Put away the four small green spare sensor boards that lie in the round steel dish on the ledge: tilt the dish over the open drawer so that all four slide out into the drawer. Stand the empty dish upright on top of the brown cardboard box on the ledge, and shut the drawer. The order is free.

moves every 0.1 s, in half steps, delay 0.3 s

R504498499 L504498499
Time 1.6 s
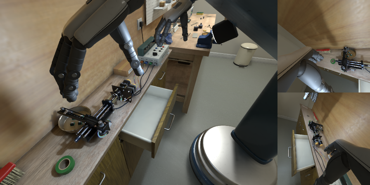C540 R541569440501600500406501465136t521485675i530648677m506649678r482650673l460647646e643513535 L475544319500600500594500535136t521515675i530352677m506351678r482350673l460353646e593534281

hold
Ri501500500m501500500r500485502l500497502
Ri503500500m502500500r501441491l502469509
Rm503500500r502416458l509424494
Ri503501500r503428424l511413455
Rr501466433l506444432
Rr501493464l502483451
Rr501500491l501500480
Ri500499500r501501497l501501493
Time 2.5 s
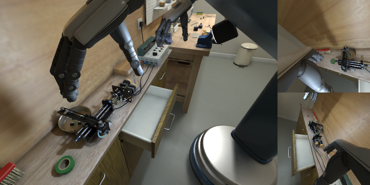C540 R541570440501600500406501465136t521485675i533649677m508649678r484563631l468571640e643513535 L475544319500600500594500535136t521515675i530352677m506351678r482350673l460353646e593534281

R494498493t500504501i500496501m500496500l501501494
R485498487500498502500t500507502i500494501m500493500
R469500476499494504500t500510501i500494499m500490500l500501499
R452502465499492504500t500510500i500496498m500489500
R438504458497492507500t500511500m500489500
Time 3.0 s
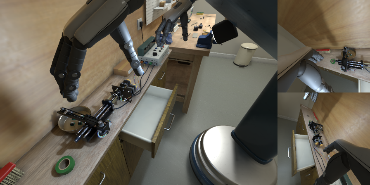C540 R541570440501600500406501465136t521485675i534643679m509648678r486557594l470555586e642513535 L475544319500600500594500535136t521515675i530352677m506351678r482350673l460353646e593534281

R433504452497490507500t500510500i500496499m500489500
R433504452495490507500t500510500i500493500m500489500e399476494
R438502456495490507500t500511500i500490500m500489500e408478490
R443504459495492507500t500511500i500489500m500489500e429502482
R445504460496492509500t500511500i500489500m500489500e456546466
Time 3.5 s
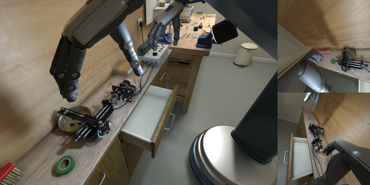C540 R527571431497600499409497458111t522501677i533634678m509632678r486557594l469555585e622512534 L475544319500600500594500535136t521515675i530352677m506351678r482350673l460353646e593534281

R440506457496492509500t500510500i500489500m500489500e473590446
R435510454495492507500t500509500i500489500m500489500e479618427
R426512448495490507500t500509500i500489500m500489500e471614416
R417512444496490509500t500509500i500489500m500489500e455584419
R410514439496488511500t500509500i500489500m500489500e440558427
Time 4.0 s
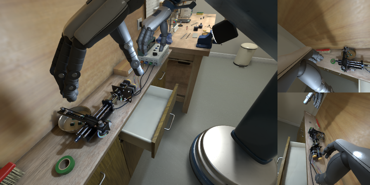C540 R512573421493600497413493452081t522516677i533619678m509616678r486557594l469555585e606517528 L475544319500600500594501535136t521515675i530352677m506351678r482350673l460353646e593535281

R408518437494488511500t500510500i500489500m500495500
R408520439494488511500t500510500i500495500m500495500
R410520441494488511500t500503500i500495500
R410520441494488511500t500503500
R410524439494486511500t500503499i500496499m500498499r500500499l501500499
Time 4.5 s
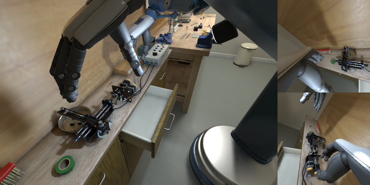C540 R487578406488599494419486443047t522531677i533600678m508598678r486557594l469555585e592536509 L475544319500600500594500535136t521515675i530352677m506351678r482350673l460353646e593535281

R410526439494486511500t500501500i500499500m501500500r500499500l501500500
R410530441495486513500t500501500
R413532442495486513500r500500501
R413538442495484513500
R415542444493484514500
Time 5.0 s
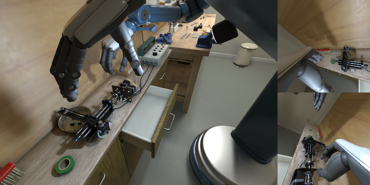C540 R462585390482598489428479434035t522538676i533594678m509595677r486557593l470555584e576541491 L475544319499600500594501535136t521515675i530352677m506351678r482350673l460353646e593535281

R420548447493484516500
R429550451493482516500
R443550459495482515500
R457544468495486513500
R473536477496490511500
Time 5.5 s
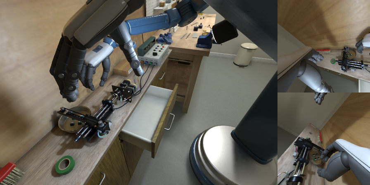C540 R438596376476595482441470425036t522538677i533595678m509595678r486557594l470555585e561542472 L475544319500600500594501535136t521515675i530352677m506351678r482350673l460353646e593535281

R487522484497494507500
R498510492499498504500 L504496499
hold
R504496499
hold
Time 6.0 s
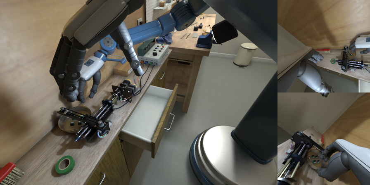C540 R427607369471592475454463419036t522538677i533595678m509595678r486557594l470555585e554542455 L475544319500600500594500535136t521515675i530352677m506351678r482350673l460353646e593535281

hold
hold
R504492499
hold
hold
hold
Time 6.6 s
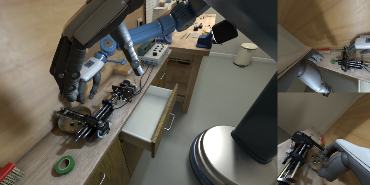C540 R427607368470592475454463419036t522538677i533595678m509595678r486557594l470555585e554542455 L475544319500600500594500535136t521515675i530352677m506351678r482350673l460353646e593535281

hold
R503508495
R500520492
R498532488
R495534487
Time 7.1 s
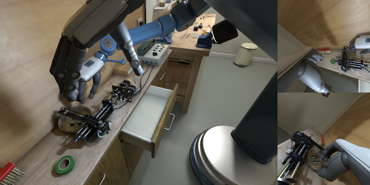C540 R427607368469592475454463420036t522538677i533595678m509595678r486557594l470555585e555542455 L475544319500600500594500535136t521515675i530352677m506351678r482350673l460353646e593534281

R496534489
R498530490
R499526494
R500522492
R501520494
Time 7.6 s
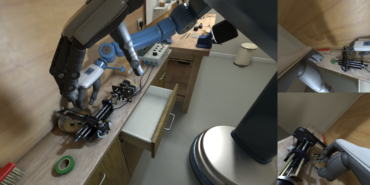C540 R425616366470592475454463419036t522538677i533595678m509595678r486557594l470555585e553543447 L475544319500600500594500535136t521515675i530352677m506351678r482350673l460353646e593535281

R503518493
R503508495
hold
hold
R504496501t500502500i500498500m500498500
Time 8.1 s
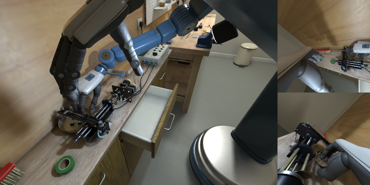C540 R424623364470592475454463420036t522538677i533595678m509595678r486557594l470555585e552543440 L475544319500600500594500535136t521515675i530352677m506351678r482350673l460353646e593535281

Rt500505500i500495500m500495500
Ri500495500
Rt500505500i500495500m500495500
Rt500504500i500495500m500495500
Rt500504500i500495500m500495500
Rt500504500i500494500m500495500
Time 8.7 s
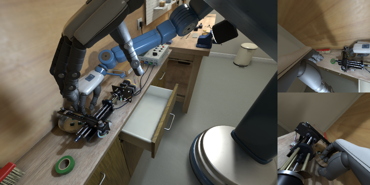C540 R424623364470592475454463419028t522542677i533591678m509591678r486557594l470555585e552543439 L475544319500600500594500535136t521515675i530352677m506351678r482350673l460353646e593535281

Rt500504500i500494500m500495500
Rt499504500i500494500m500495500
Rt499504500i500494500m500494500
Rt500504500i500494500m500494500
Rt500505500i500499500m500498500
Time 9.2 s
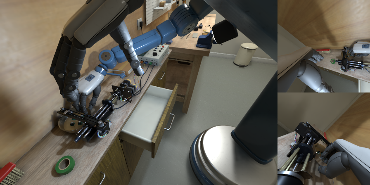C540 R424623364469592475454463419014t522548677i533583678m509584678r486557594l470555585e552543439 L475544319500600500594500535136t521515675i530352677m506351678r482350673l460353646e593535281

Rt500505500i500500499m499500499
Rt500505500
Rt500504498i499495498m499495498r500500499
Rt501513495i498489497m500490496r500500496l500501497
Rt503522491i497484495m499485494l501500496
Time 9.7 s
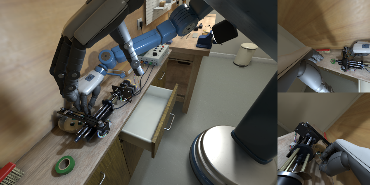C540 R424623364469592475454463419004t521554677i534579679m509579678r486557594l470555585e552543439 L475544319500600500594500535136t521515675i530352677m506351678r482350673l460353646e593535281

Rt503526490m499486494r500500496l501501496
Rr500500496l501501496
Rm499488494r500500496
Rr500501496l500501497
Rr500501496l500501497
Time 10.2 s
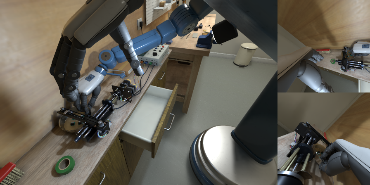C540 R424623364469592475454463419000t521555676i534576678m509577678r486557590l470556581e552543439 L475544319500600500594500535136t521515675i530352677m506351678r482350673l460353646e593535281

hold
Rr500501496l500501497
hold
Rt503527489r499501497l500501497
R506494499
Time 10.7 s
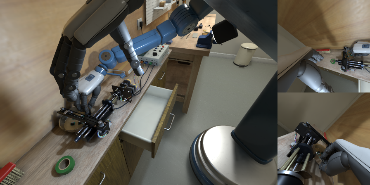C540 R424623364469592475454463419000t521555676i534576678m509577678r486558584l470558576e552543439 L475544319500600500594500535136t521515675i530352677m506351678r482350673l460353646e593535281

Rr499502498
hold
hold
R511494514
R517494531498500500500
R522494547
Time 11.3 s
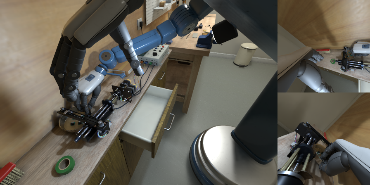C540 R424623364469592475454463419000t521555676i534576678m509577678r485560580l469559573e552544440 L475544319500600500594500535136t521515675i530352677m506351678r482350673l460353646e593535281

R523492552496500503500
R525492554496500503500
R523494554
R523494552496500501500
R522492549495500503500
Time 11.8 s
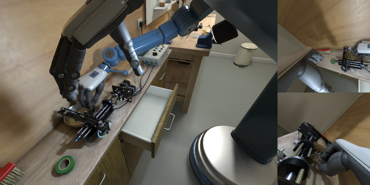C540 R427623372469591474454461420000t521555676i534576678m509577678r485560580l469559573e557547448 L475544319500600500594500535136t521515675i530352677m506351678r482350673l460353646e593535281

R523486544491500504500
R519474533487498507500
R514458520480498512500
R510448510473500516500t503525490i497485494r500501499
R509444504471500516500e523524481
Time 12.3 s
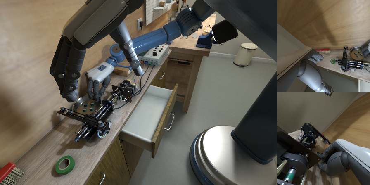C540 R432621385466589470455456422000t521556676i534576678m509577678r485560580l469559573e565551459 L475544319500600500594500535136t521515675i530352677m506351678r482350673l460353646e593535281

R511442502471502516500e520520480
R516438501478506513500e527520492
R524434497486508509500e536520507
R531426494491512506500e541516528
R537424492495514503500e540506547
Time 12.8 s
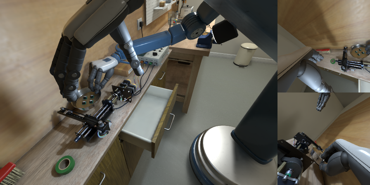C540 R434609388456576452462436434000t521557676i535577679m509579679r486561579l469559572e574557461 L475544319500600500594500535136t521515675i530352677m506351678r482350673l460353646e593535281

R535436493498512502500
R525452495498510502500
R513474495
R505488497
hold
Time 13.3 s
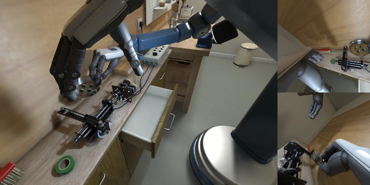C540 R441592387448571453458430442000t521556676i535577679m509579679r486561579l469559572e585559473 L475544319500600500594500535136t521515675i530352677m506351678r482350673l460353646e593534281

hold
hold
L506496499
R514494499498500500500
R528492496498502498500
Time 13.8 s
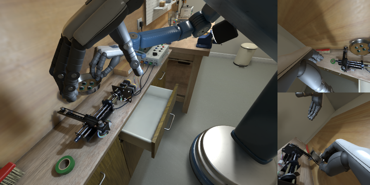C540 R442589386447571453457430443000t521556676i535577679m509579679r486561579l469559572e587558475 L475544319500600500594500535136t521515675i530352677m506351678r482350673l460353646e593534281

R550492496498506498500
R573490497498508498500
R583490497496508499500t504524491i495484493m499485492e539484561
R575490497496506499500e531482551
R564492495498506498500e539504519
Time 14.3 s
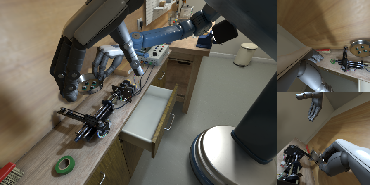C540 R447589386447571454455430445000t521556676i535577679m509579679r486561579l469559572e590558480 L475544319500600500594500535136t521515675i530352677m506351678r482350673l460353646e593534281

R562492491498506498500e561538481
R573492487495506495500e590562453
R594490489494508493500e610562447
R607490494494510491500e624558440
R612494499493510487500e626548439
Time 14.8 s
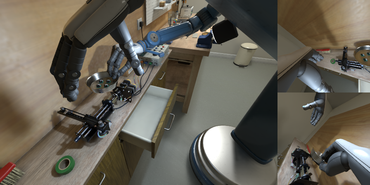C540 R465588386445571456450430449000t521556676i533577678m510578679r486561579l469559572e603558490 L475544319500600500594500535136t521515675i530352677m506351678r482350673l460353646e593534281

R609498504490510482500e617534443
R604504507487508478500e607520454
R600508510487506474500
R598508510486506470500
R596510509483506467500
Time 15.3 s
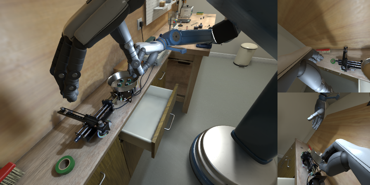C540 R491586385449574457439433458000t521556676i533577678m510578679r486561579l469559572e637571475 L475544319500600500594500535136t521515675i530352677m506351678r482350673l460353646e593534281

R591518504480504463500
R576526495479504459500
R556534482479504457500e517502482
R538540474477504458500e489500504
R527544472477504460500e478502511
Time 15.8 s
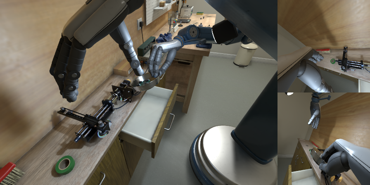C540 R517590388467579448420448471000t521556676i533577678m509578678r486561579l469559572e661571468 L475544319500600500594500535136t521515675i530352677m506351678r482350673l460353646e593534281

R522540477476506462500e484506493
R519536482477508466500e484504499
R514530487477508468500e481498516
R511530492476510472500e483500508
R507528494476510472500i497481493m499489495
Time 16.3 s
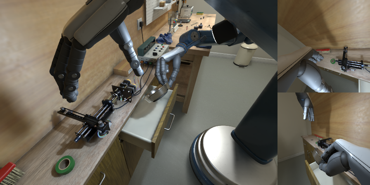C540 R527600382492576435405473481000t522556676i533578679m509576678r486561579l469559572e663572467 L475544319500600500594500535136t521515675i530352677m506351678r482350673l460353646e593534281

R505528495474510473500
R502522498474508475500
R499518504473506477500
R496512509473504479500
R493510514472502481500
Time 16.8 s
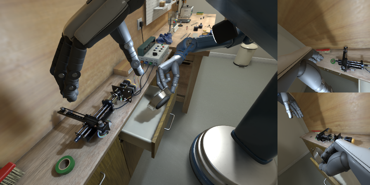C540 R530608378506557418400502494000t523556676i534578679m510575677r486561579l469559572e661572467 L475544319500600500594500535136t521515675i530352677m506351678r482350673l460353646e593534281

R491510516470500484500
R491510518470498484500
R490508520469498486500
R488508523469496486500t501525490i496482492m499491495
R491510524469496486500
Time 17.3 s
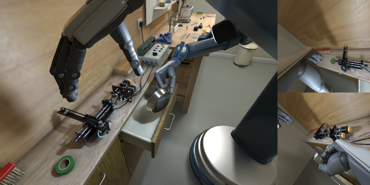C540 R529612380513533406402520493000t523556676i534578679m510575677r486561579l469559572e657573467 L475544319500600500594500535136t521515675i530352677m506351678r482350673l460353646e593534281

R490506522471496488500
R494506520473498489500
R495502513480498492500m498493496
R498502509487498495500
hold
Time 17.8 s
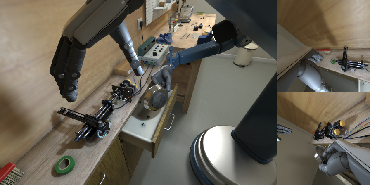C540 R526613386518504402406530484000t522555676i534577678m510574677r486561579l469559572e649575464 L475544319500600500594500535136t521515675i530352677m506351678r482350673l460353646e593534281

hold
hold
hold
hold
R502500498
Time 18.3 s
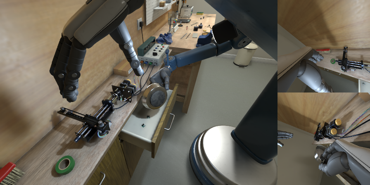C540 R525614388519492402408533479000t522555676i534577678m508574676r486561579l469559572e646576462 L475544319500600500594500535136t521515675i530352677m506351678r482350673l460353646e593534281

hold
hold
hold
R505490497503502504500t501526490m500493498 L504508489e502492479
R507484496509502506500 L503520475500502502500e508490458
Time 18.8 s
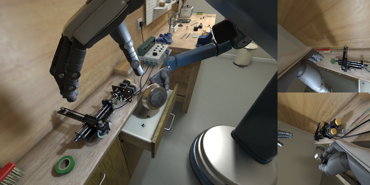C540 R525614388519493402408533479000t522555676i534577678m508574676r486561579l469559572e646576461 L475544319500600500594500535136t521515675i530352677m506351678r482350673l460353646e593534281

R511476494518504511500 L503538456e519502453
R514468491523504514500 L504552442502504502500
R518460490530506518500 L504570428503506504500
R520454490537508521500 L503580416501506506500
R526448487544510524500e546478535 L509592412501506506500
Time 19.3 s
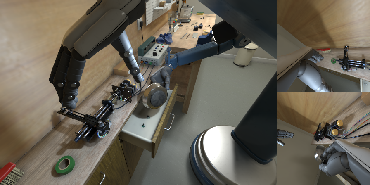C540 R525612388518500402406531483000t522555676i534577678m509574677r486561579l469559572e649575464 L475548315499600499594501534136t521515675i530352677m506351678r482350673l460353646e595534274

R527444484546510525500e541474539 L517598415501508506500
R525442491544510528500 L536604427502512510500
R521448502545508530500 L554608444502516512500
R514458528544508534500e539490502 L575608466503520514500
R505466552540508537500e537484513 L588604482503522514500e619548453
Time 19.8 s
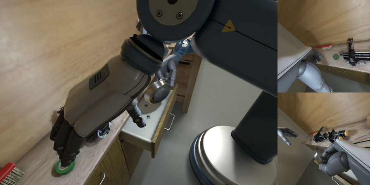C540 R530603385508538408401517499000t522555676i534577678m509575678r486561579l469559572e661569474 L476570295496600501596503528136t521515675i530351677m506351678r482350673l460353646e608542263

R501472565539506539500 L598602498503524516500e624540456
R500476567539506539500 L600598508503524516500e621532463
R500480567539506539500 L601596514505524513500
R496482570538508537500 L600596518505524513500
R485486579540510537500e531486502 L597594527505526513500
